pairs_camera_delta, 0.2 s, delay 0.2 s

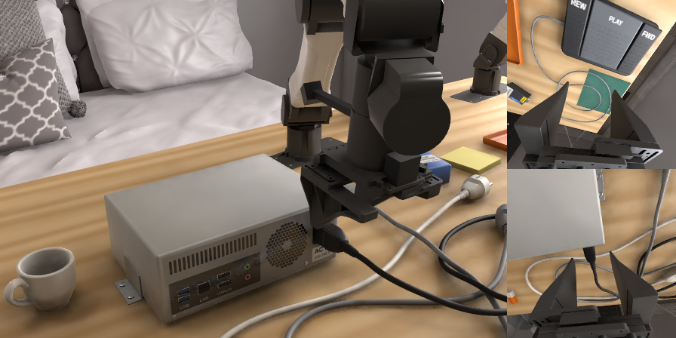R 97 49 662, -3 87 49, 84 -24 48, 60. L 764 -195 1084, -1 93 38, 77 -23 59, 75. Camera 408, -2 -91 -41

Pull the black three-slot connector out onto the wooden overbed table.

R: position x=+0 y=+30 z=+9 rotation rx=+3.9 ry=-0.7 rz=+3.1 grip=+1
